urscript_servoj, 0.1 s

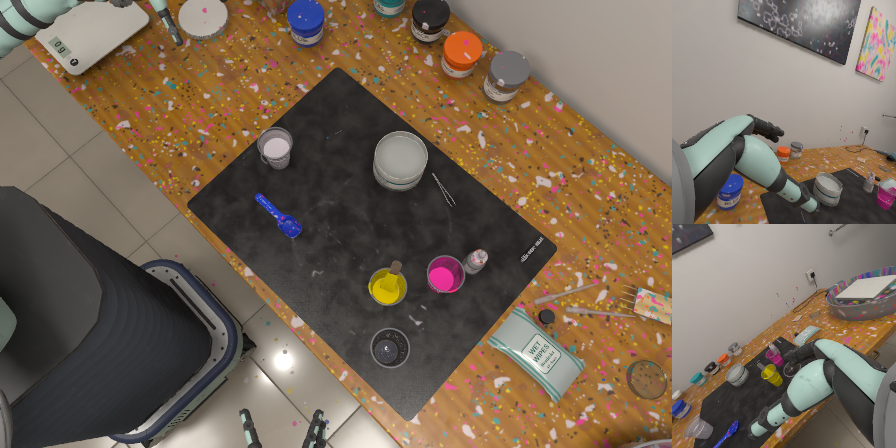R joints -46 24 44 128 110 -56 54, 229 -444 1037, 62 71 -34, 68 -70 -23, 81, tips 13 -10 103, 18 89 104, 3 90 105. L joints 28 28 -13 97 84 -47 39, 548 99 1076, 10 -88 -46, -96 3 -27, 81, tips 13 10 103, 18 -89 104, 3 -89 105. Torso joints 340. Camera 305 -476 1808, 21 22 -95, 72 -70 -1
servoj([-0.7977, 0.4124, 0.7703, 2.2400, 1.9146, -0.9790, 0.9453]) # right
rq_move(0) # right
set_thumb([0.013, -0.010, 0.103]) # right
set_index([0.018, 0.089, 0.104]) # right
set_middle([0.003, 0.090, 0.105]) # right
servoj([0.4856, 0.4965, -0.2332, 1.6865, 1.4697, -0.8288, 0.6737]) # left
rq_move(0) # left
set_thumb([0.013, 0.010, 0.103]) # left
set_index([0.018, -0.089, 0.104]) # left
set_middle([0.003, -0.089, 0.105]) # left
set_torso([0.340])

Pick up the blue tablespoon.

servoj([-0.7983, 0.4115, 0.7695, 2.2399, 1.9146, -0.9789, 0.9443]) # right
